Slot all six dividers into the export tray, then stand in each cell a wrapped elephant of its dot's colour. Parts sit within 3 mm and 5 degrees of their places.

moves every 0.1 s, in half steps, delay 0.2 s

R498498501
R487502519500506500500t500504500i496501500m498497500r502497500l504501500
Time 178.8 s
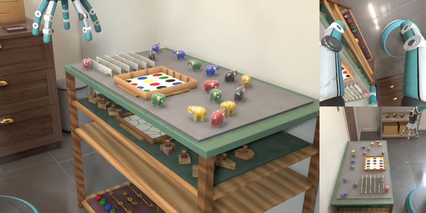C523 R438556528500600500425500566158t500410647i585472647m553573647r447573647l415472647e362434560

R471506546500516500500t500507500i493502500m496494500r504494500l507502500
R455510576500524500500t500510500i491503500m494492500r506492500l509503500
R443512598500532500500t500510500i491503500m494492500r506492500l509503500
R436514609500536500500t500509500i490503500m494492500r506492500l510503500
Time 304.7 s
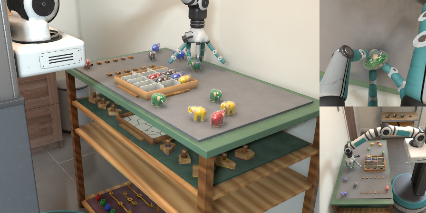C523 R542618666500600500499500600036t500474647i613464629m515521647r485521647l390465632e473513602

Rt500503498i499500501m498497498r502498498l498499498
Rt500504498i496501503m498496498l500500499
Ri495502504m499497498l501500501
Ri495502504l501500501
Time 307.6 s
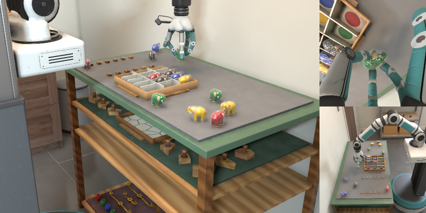C523 R523603650501600500598499521030t500476647i603466636m514519648r486518647l397467638e462484592

R454498460501594502500
R454498460498594501500
R456500462498594501500
R461516465500584500500
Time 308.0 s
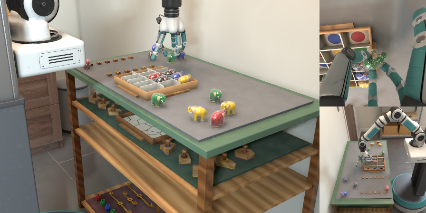C523 R514603643500600501591500459030t500476647i603466636m514519648r486518647l397467638e457476588

R469534471500568500500
R483548483500540500500
R495552494
R500532497
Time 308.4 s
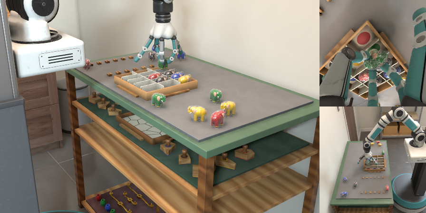C523 R505608636500600500546500411030t500476647i603466636m514519648r486518647l397467638e454472585

R500508497m498497498
hold
hold
R500498497
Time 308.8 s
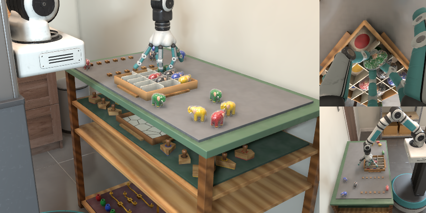C523 R505614636500600500544500410030t500476647i603466636m514519647r486518647l397467638e456476588

R502498496
hold
R499498496
hold
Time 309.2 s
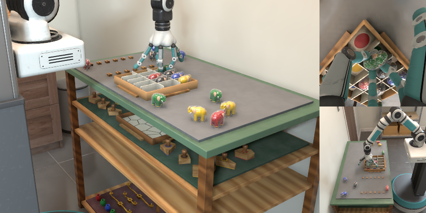C523 R505614635500600500544500410030t500476647i603466636m514519647r486518647l397467638e456476588

hold
Rt500503499m499498499l496499497
Rt500501500m500499500r500499500l499500499
Rt500499500m500501500r500501500l501500500
Rr499501500l501500501
Rm501501500r499501500
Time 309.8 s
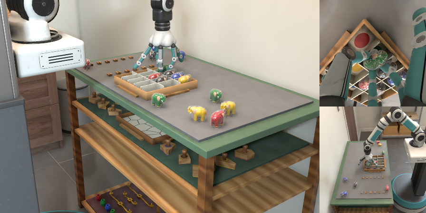C523 R505614635500600500544500410030t500476647i603466636m514519647r486518647l396466637e456475588

Rt500499500i501500500m501501500r499502500l496499497
Rt500499500i503499498m501501500l494498496
Ri506498496l492497493
R499494498i506498495l492497493
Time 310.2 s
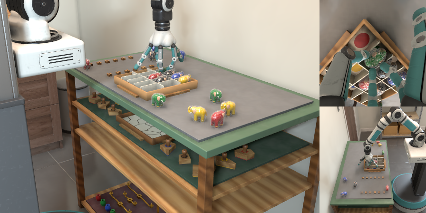C523 R505614635500600500544500410033t500475647i604466636m514520647r485520647l399467639e456475588

R499482498i505498495l493498494
R500472497i503499497l495499496
R500480497l497499497
R500492497
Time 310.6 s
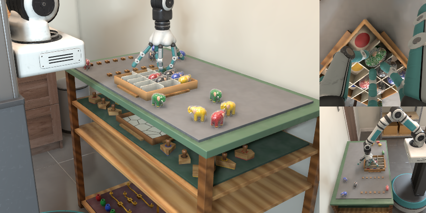C523 R505614635500600500544500410035t500474647i610464632m515520647r485521647l392464633e456475587

hold
Ri504499496l497499497
hold
hold
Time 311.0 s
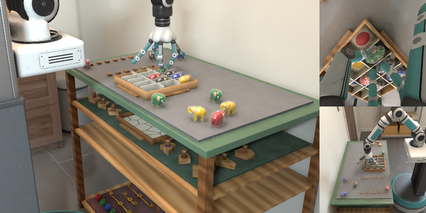C523 R505610635500600500544500410035t500474647i610464632m515520647r485521647l390464632e455473586

hold
R494486524501486502500t500498500m501502500r499502500
R490476552501470502500t500497500m502503500r498503500
R485482580500454500500t500497500
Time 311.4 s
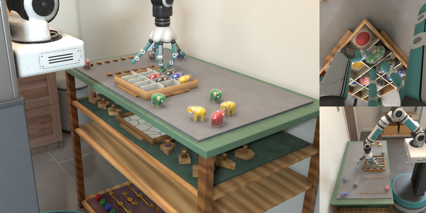C523 R505610635500600500544500410035t500474647i611464631m515520647r485521647l389464630e455474586

R481494599500442500500
R480498608500438500500
R480498608502438499500
R480496608502438499500
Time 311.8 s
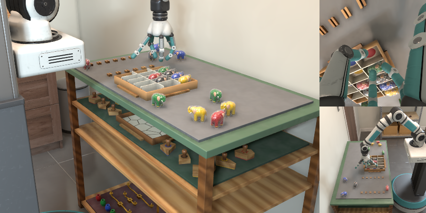C523 R503607649500600500567500425041t500471647i611464631m517523647r483523647l388464630e453477593

R480496608501436502500
R482498607501436502500
R482500607503438500500
R482498604502440499500
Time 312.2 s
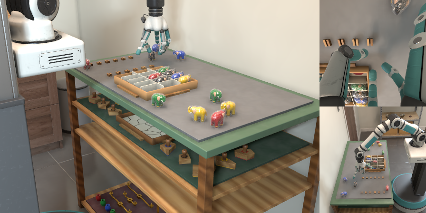C523 R498607673500600499594499465042t500471647i611464631m517523647r483524647l388464630e451488605

R482498598502444499500
R485508577503456500500
R491520553503468500500
R497518527502482499500
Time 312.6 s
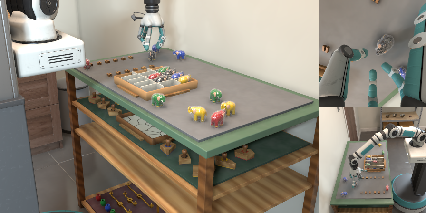C523 R494608700500600499599500516042t500471647i611464631m517523647r483524647l388464630e450505617

R497506508
hold
hold
hold
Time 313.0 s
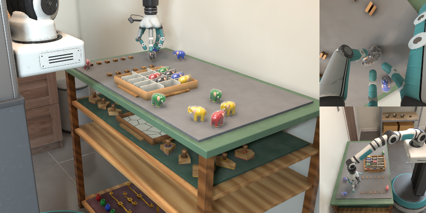C523 R493611708500600499595500532042t500471647i611464631m517523647r483524647l388464630e449515621

hold
R503516497
R505532496
R502534496
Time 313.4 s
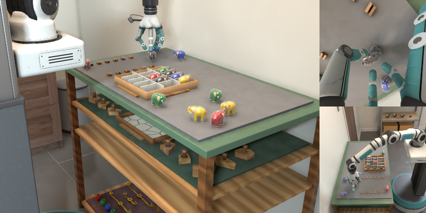C523 R493611708501600500595500531042t500471647i611464631m517523647r483524647l388464630e449515621

R500520497501502502500
R499508498
R500500497500500500500
hold
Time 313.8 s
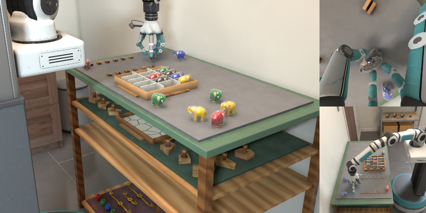C523 R493618708500600500595500531042t500471647i611464631m517523647r483524647l388464630e450519622

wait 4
R499496496
hold
hold
hold
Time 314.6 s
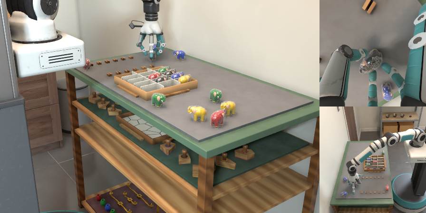C523 R493618708500600500595500531042t500471647i611464631m517523647r483524647l388464630e450520622

R497498497t500504500i502499498m497496500r502496500l499500499
Rt500508500m496495500r504494500
Rt500506500m496495500r503495500
Rt500506499m496494499r504495499
Rt500502499m498497499r502498499
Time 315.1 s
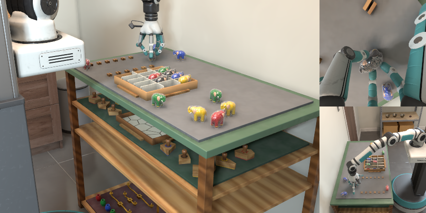C523 R493618707500600500595500531035t500475647i611464631m515521647r484521647l389464631e450520622

Rt500504498i499500500m498497498r502497498l500500499
Ri498501502l501500501
Ri498501502l501500501
Rr501498499
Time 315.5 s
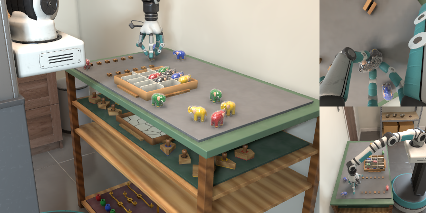C523 R493618708500600500595500531030t500477647i610464632m513519647r486519647l391465633e450520622

hold
R500494497i499500500l501500501
R500490497
R500478497
R497466497i497501503m499497498
R497454497
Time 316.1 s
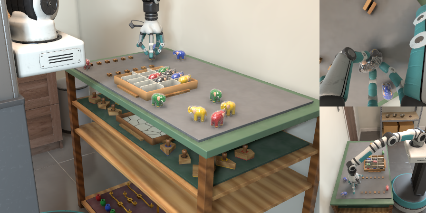C523 R493617708500600500595500531030t500477647i607465634m513519647r486519647l392465634e450519621

R500448497
R500454497i501500499m499497499
R499462496
R499476496
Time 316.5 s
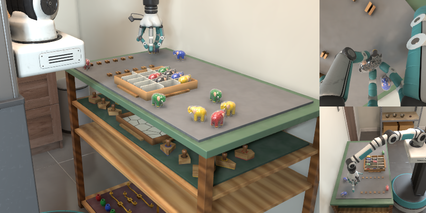C523 R493609708500600500595500531030t500477647i605466636m513519646r486519647l392465634e450514620

R500488497
hold
hold
R497496497
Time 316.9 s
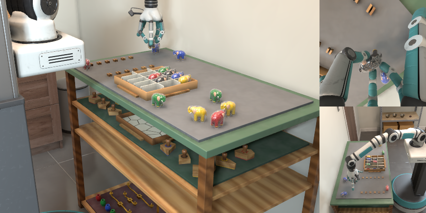C523 R493603708500600500595500531030t500477647i604466637m514519647r486519647l392465634e449512620

R494496481500488500500
R487496452500470500500
R479496425502452499500m500497499r500497499
R472494407500440500500
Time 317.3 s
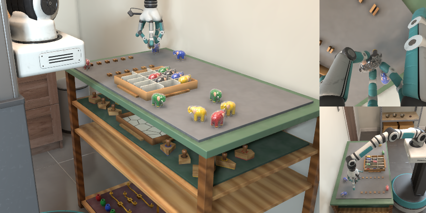C523 R493604706500600500594500534030t500477647i604466637m514519647r486519647l392465634e449510619

R470496399500434500500
R470498393500432500500
R470498390498430501500
R467496390497428500500
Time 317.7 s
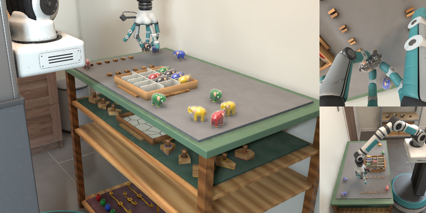C523 R487603685501600501567499575031t500477647i604466637m514519647r486519647l392465634e446489609

R467498390497426500500
R467498390498426501500
R469498392498428501500
R469496392497428500500
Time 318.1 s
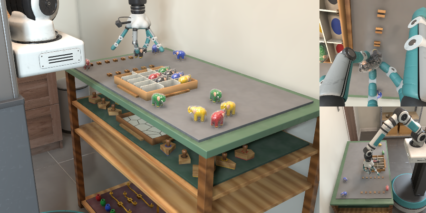C523 R480603661500600501517499598031t500477647i604466637m514519647r486519647l392465634e442474597

R469496389499426498500
R467496390500426500500
R471506400498434501500
R478528423498448501500
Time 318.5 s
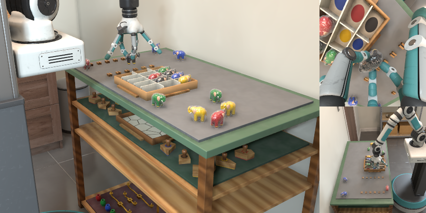C523 R473603638501600501462499593031t500477647i604466637m514519647r486519647l392465634e437463584

R486544448497466500500
R493550474497484500500
R498542491500496500500
R499522498
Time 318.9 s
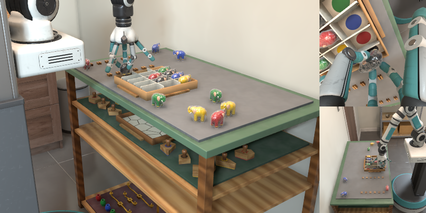C523 R469610623500600500434500575031t500477647i604466637m514519647r486519647l392465634e436460578

hold
hold
R502498499
R503498500
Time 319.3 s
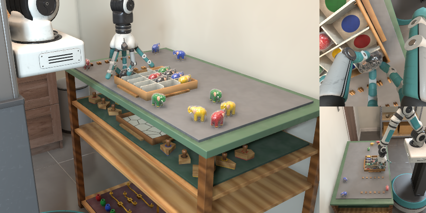C523 R468614623500600500433500574031t500477647i604466637m514519647r486519647l392465634e439463582

hold
R499498498500498500500
R499498498
hold
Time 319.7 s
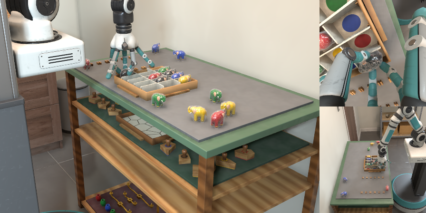C523 R469614623500600500433500574031t500477647i604466637m514519647r486519647l392465634e439463582

hold
Rm499498499
Rt500502499i502499498m500499500r500499500
Rt500499500i501500500m500499500r501500500
Rm501500500r500501500
Ri501500499m501501500r499501500
Rt500499500
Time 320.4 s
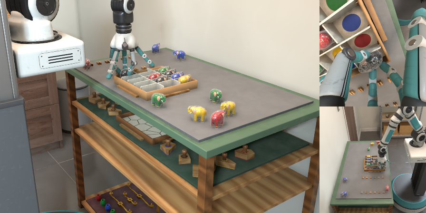C523 R469614623500600500433500574032t500476647i603467638m514519647r486519647l392465634e439463582

Rr499501500l499500499
Rt500499500i505498496l497499498
Ri507498494l496499496
Ri507497494
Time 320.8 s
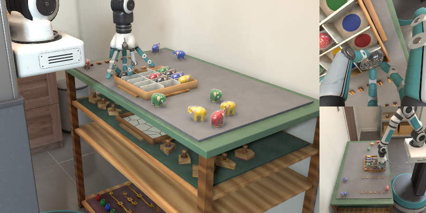C523 R469614623500600500433500574034t500475647i604467637m515520647r485520647l392465634e439463582

Rl496499497
R500490497i503499497
R500476497
R500474497i501500499
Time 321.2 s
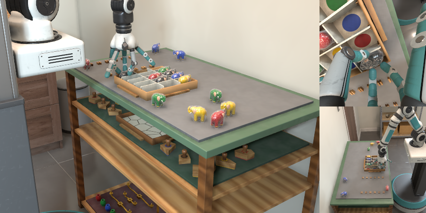C523 R469614623500600500433500574035t500474647i612463630m515520647r485521647l388464630e439463582

Ri503499497
hold
hold
R499498498
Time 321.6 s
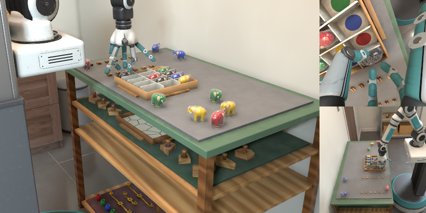C523 R469610623500600500433500574035t500474647i610464631m515520647r485521647l387463629e437461579

hold
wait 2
R530494489500508500500t500502500m499499500r501499500
R568488480500514500500
R595490472500518500500
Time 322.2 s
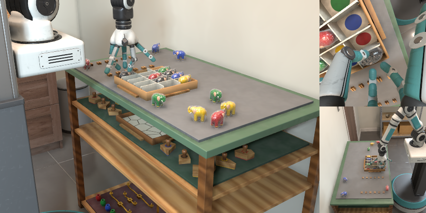C523 R469610623500600500433500574035t500474647i611464630m515520647r485521647l387463629e437461580

R605496469500522500500
R593504472500520500500
R569508479500514497500
R536506487
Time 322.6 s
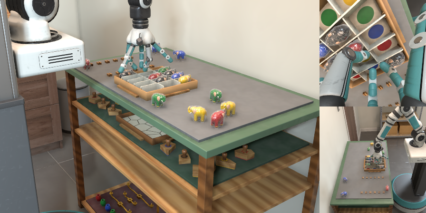C523 R488609618499600500443500582032t500476647i612464630m514519647r486520647l387463629e445463577

R510502494
R499498498500500500500
R499498498
hold
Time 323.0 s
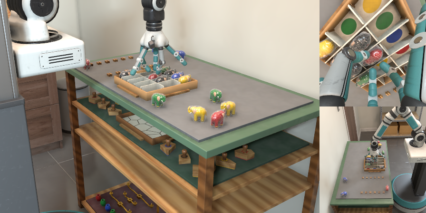C523 R497611616500600500449500586032t500476647i612464630m514519647r486520647l387463629e450466577

hold
hold
R499512498
R497524500
R499518498
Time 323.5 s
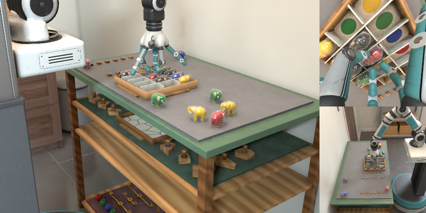C523 R497611616500600500449500586032t500476647i612464630m514519647r486520647l387463629e451466577

hold
R500498497
hold
Rt500503500i501500499m498498500r501498500
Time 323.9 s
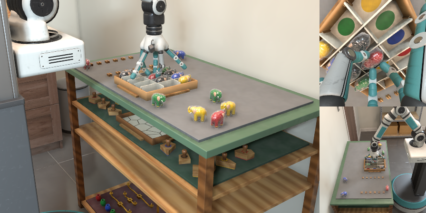C523 R497614616500600500449500586032t500476647i612464630m514519647r486520647l387463629e452468578

Rt500506500m496495500r503495500
Rr503495500
Rt500502499i502499498m499499499r501499499
R499500498500498500500i502499498m499499498l501500501
R500500500500492500500i501499499l502501502
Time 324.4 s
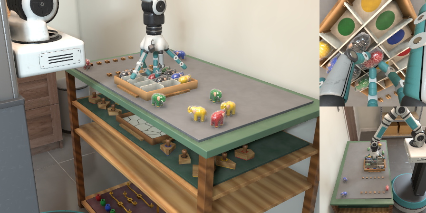C523 R497614616500600500449500586025t500480648i610464631m512517648r487517648l387463629e452468578

R501498502500486500500m500499499r501499499
R501498502500488500500
Rr500499500l501500501
Rl501500501
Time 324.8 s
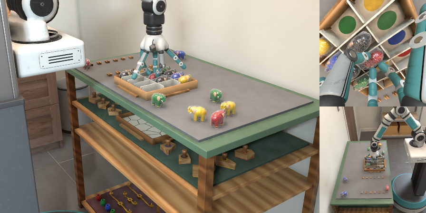C523 R497614616500600500444500583025t500480647i611464631m512516646r487518647l389464631e453468579

hold
Rl500500499
Rt500501500
Rt500499500m500501500r500501500l499500499
Rm501501500
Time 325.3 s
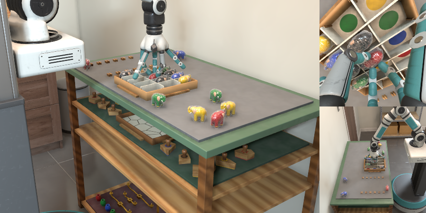C523 R497614617500600500442500581025t500480647i611464631m512516646r487518647l390464632e453468579

Rt500499500r499501500
Rt500498500m501502500r499501500
Rt500498500m501502500r498502500
Rt500497500r499501500
R500496497i501500499l496499497
R500484497t500499500
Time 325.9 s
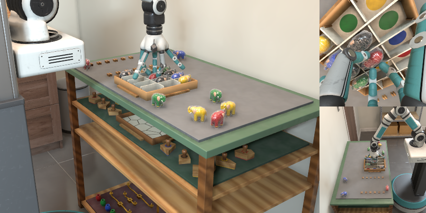C523 R497614617500600500442500581030t500477647i611464631m513518646r486519647l392465633e453468579

R500472497l496499496
R497478497i502499498
Rm501501501
hold
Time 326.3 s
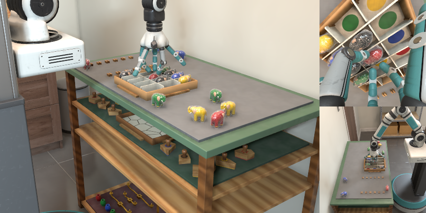C523 R497611617500600500442500581032t500476647i610464631m513519646r486520647l388464630e451466578

Ri501500499
hold
R500498497
Ri502500498
R503498497
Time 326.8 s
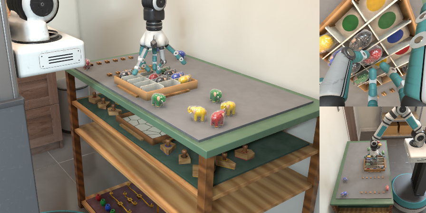C523 R497610617500600500442500581032t500476647i611464631m514520647r486520647l387464629e451466577

Ri503499497
hold
hold
R508494503502528499500t500497500m502502500r498502500
R519488510502558499500t500494500m504505500r496505500
